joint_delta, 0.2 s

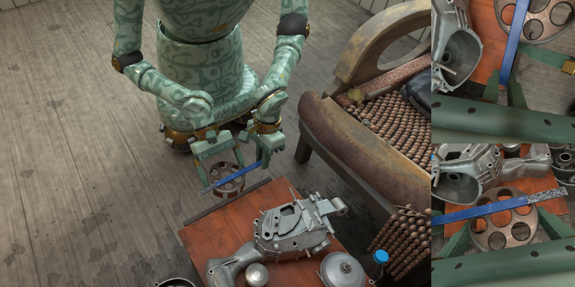R joints 17 15 -17 109 7 -60 43, 573 -223 124, 70 -1 -71, 0 -100 1, 107. L joints 60 -16 -49 62 38 -96 -11, 594 -111 138, 20 -14 -97, -98 -1 -20, 14. Torso joints 21. Camera 1001 -471 907, -55 29 -79, 49 87 -3

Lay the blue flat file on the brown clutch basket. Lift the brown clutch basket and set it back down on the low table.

R497502501503500506501490 L500498501502500491503486
